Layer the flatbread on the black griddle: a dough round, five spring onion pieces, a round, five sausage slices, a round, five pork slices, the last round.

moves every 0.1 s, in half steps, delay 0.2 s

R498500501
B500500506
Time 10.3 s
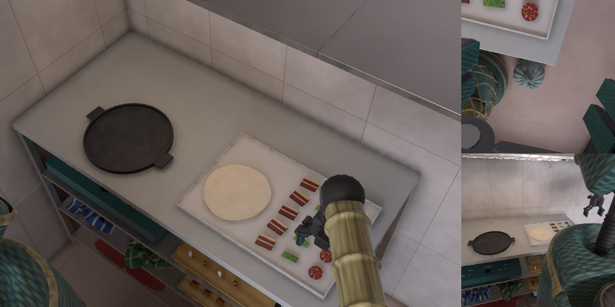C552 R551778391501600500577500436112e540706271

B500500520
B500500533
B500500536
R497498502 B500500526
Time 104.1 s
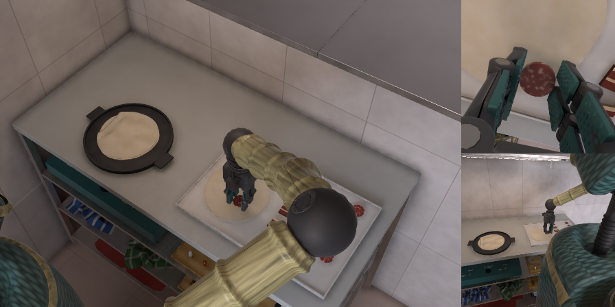C552 R500820460500600499584500446035e534697362

R417500566e453502577
R416498567502502499500e452504575
R414500566e448506573
R416500565e445508570
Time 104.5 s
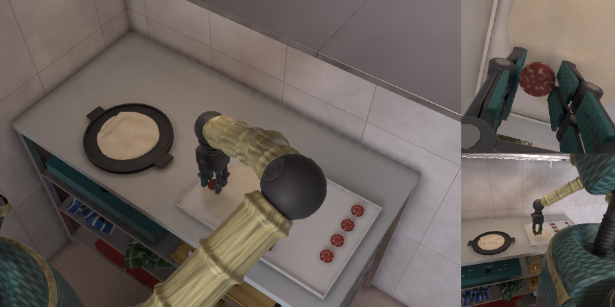C552 R482820474500600499584500446035e524697380

R416500565e444510568
R417498566e443512567
R416498567e442516565
R416500567e439518565
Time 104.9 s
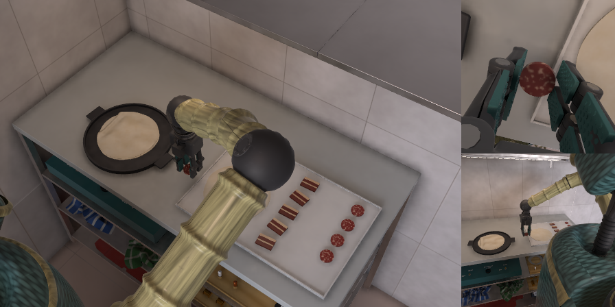C552 R463820489501600499584499445035e512699396

R416500567e436520562
R414500566e435524560
R414500566e433526557
R417500566e431526555
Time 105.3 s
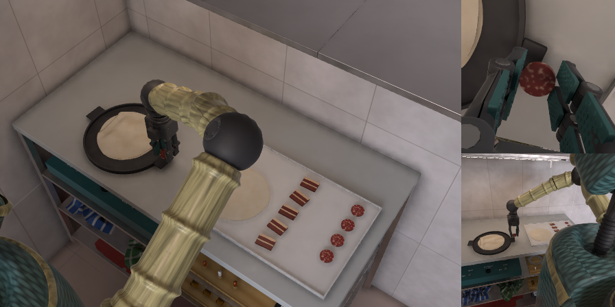C552 R445820504500600499584499445035e498703410

R416502567e427530553
R416500567e425532550
R416502565e424536548
R419504565e424540546
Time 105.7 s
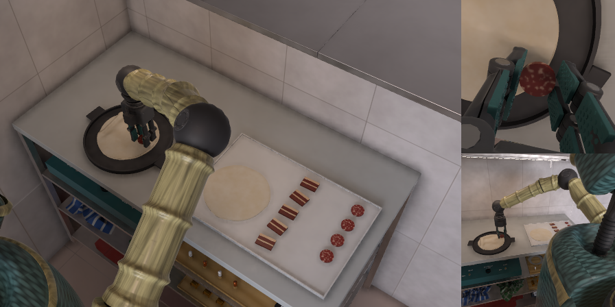C552 R426820518500600499584499445035e482709423

R424512561e424544543
R439526549e438546535
R457536533
R479536516
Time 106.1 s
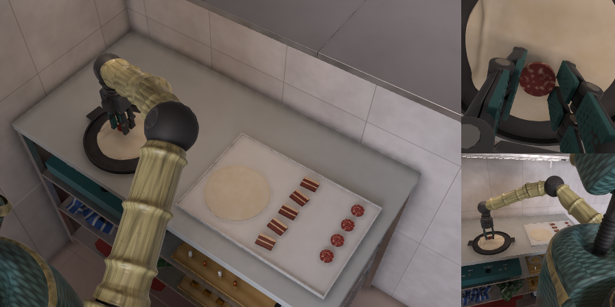C552 R409822532500600499584499445035e465719433

R495528504
R503514500
hold
hold
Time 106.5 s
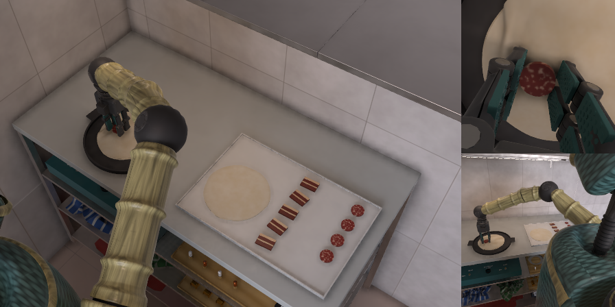C552 R405829535500600500584500445035e459726437

hold
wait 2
R502500499
hold
R502500499
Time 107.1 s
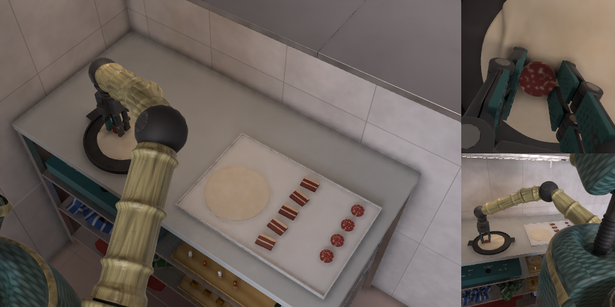C552 R405829535500600500584500445035e459726437

hold
hold
hold
hold
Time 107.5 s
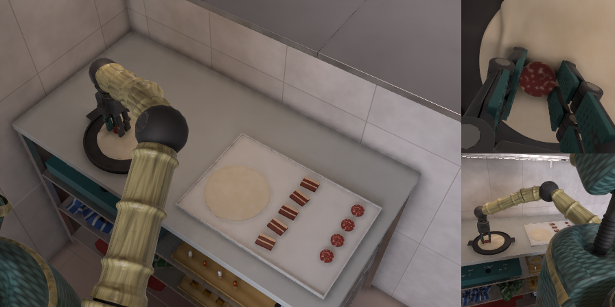C552 R405829535500600500584500445035e459725437

R499500498500500500511
hold
hold
hold
hold
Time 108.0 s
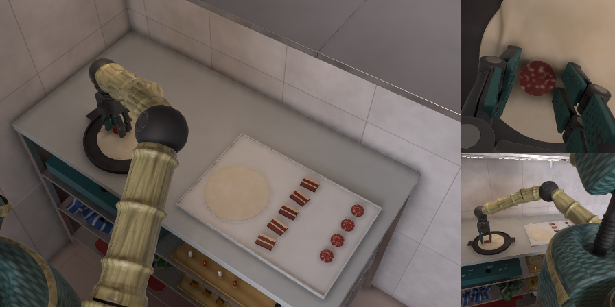C552 R405829535500600500584500445046e459725437

hold
R500480500
R506460495
R535456473e542460476
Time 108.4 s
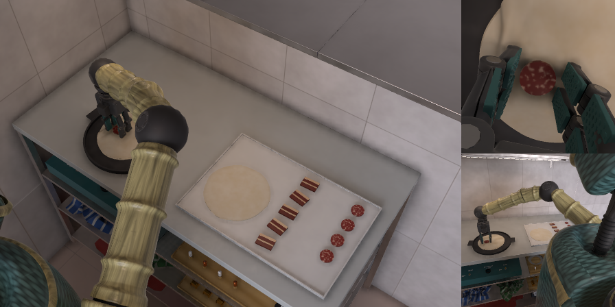C552 R405829535500600500584500445046e459725437

R568466450500500500509e575454463
R586480439
R588492435
R586498434e581464451
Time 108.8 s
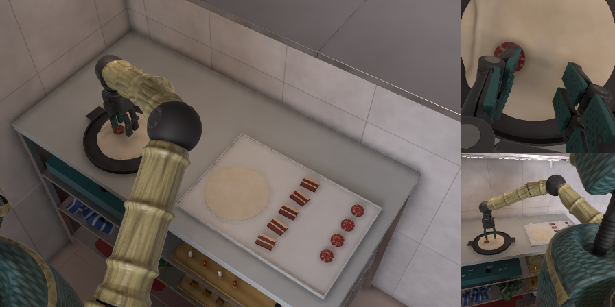C552 R415821528500600501584500445053e467717432

R587500433e582472449
R590500433e578474447
R588500435e571474445
R585500437e567476443
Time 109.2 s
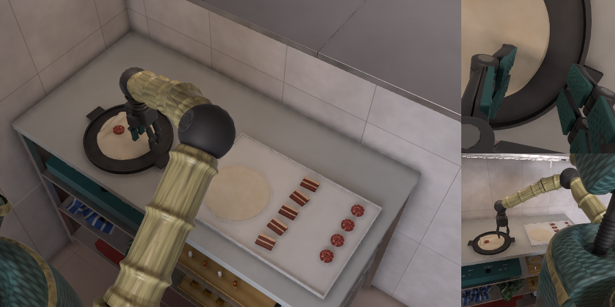C552 R434820514500600501584500445055e485708421

R586500434e566480442
R587500436e566482439
R587498436498500501500e564484438
R587500436e561486435
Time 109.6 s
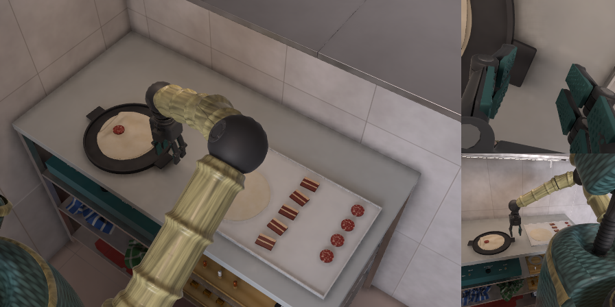C552 R453820499500600501584500445055e500703408

R585500437e558490435
R585500437e556490432
R584500435e555492430
R586500434e554496429
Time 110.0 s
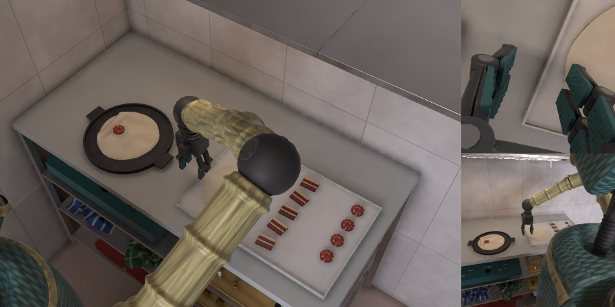C552 R472820485500600501584501446055e514700394

R585498437e551498425
R585500437e548500425
R585500437e546502425
R585498437e543502421
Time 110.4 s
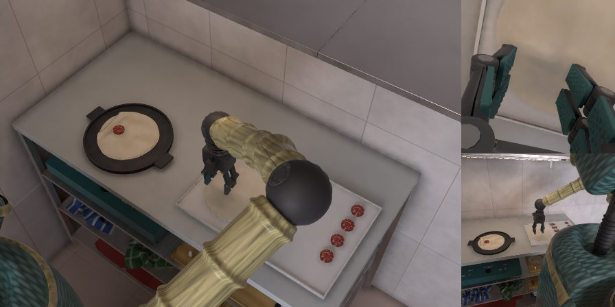C552 R491820471500600501584501446055e526698377

R585500437e540506421
R585500437e539508420
R585500437e536510419
R585500437e533512422
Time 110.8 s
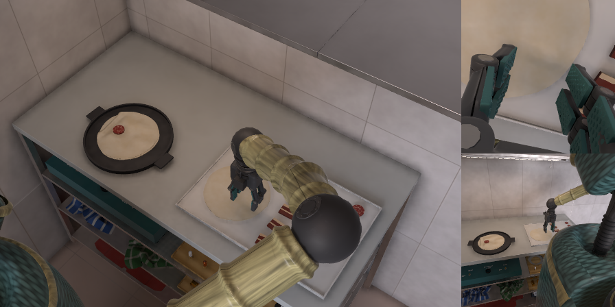C552 R510820457500600500584501445055e536699360

R585500437e531514418
R585498437e526514419
R585500437e525518421
R584498438e520518421
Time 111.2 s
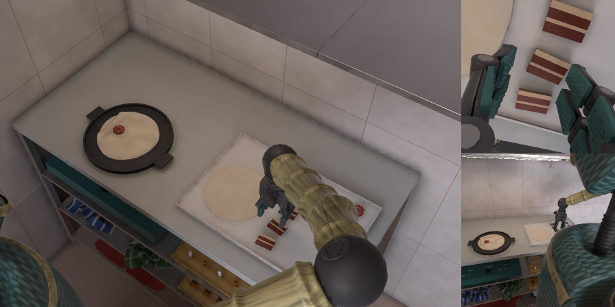C552 R529820443500600500584500445055e544702341

R585500437e517520424
R584502438e515522428
R579506442e514524436
R565514453
